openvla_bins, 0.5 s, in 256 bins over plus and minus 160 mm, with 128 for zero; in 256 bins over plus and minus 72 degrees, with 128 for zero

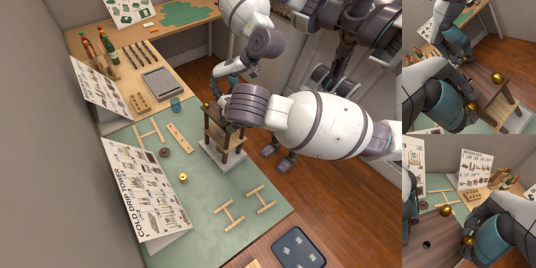R 90 -160 763, 4 58 82, -91 -32 28, 15, tips 22 40 152, 34 74 154, 9 76 154. L 99 -30 669, 3 57 82, 26 79 -56, 13, tips 21 -41 152, 34 -76 155, 8 -74 153. Base. Camera 861, -4 -58 -82

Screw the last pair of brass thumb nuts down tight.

128 128 128 129 148 157 1 128 128 128 128 128 128 128 128 128 128 128 128 129 148 157 0 128 128 128 128 128 128 128 128 128 128 128 128
